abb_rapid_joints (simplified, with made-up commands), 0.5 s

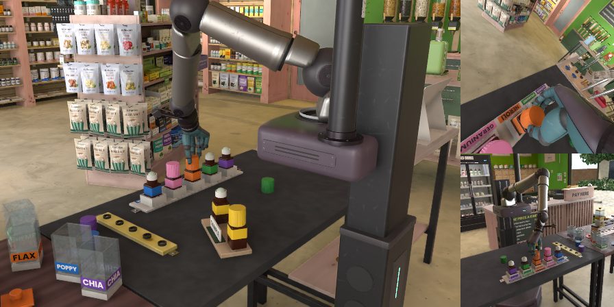R joints -32 67 -38 94 -6 18 89, 578 -61 111, 0 1 -100, 40 -91 -1, 33, tips 15 22 124, 24 70 125, 5 70 125, -10 43 56, -22 41 51. Torso joints 832. Base. Camera -442 946 582, 62 -73 -30, -76 -65 0
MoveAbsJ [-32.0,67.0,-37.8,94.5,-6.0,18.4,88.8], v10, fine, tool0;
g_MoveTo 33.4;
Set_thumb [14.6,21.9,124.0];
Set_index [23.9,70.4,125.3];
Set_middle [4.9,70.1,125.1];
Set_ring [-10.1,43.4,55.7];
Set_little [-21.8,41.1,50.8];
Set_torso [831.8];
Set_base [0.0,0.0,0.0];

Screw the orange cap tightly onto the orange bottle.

MoveAbsJ [-22.2,79.1,-40.9,60.4,17.9,78.0,131.2], v300, fine, tool0;
g_MoveTo 18.5;
Set_thumb [19.6,58.6,109.9];
Set_index [21.3,50.8,119.3];
Set_middle [5.1,51.7,117.9];
Set_ring [-10.3,43.7,55.4];
Set_little [-21.3,41.1,50.8];
Set_base [-0.2,0.0,0.0];
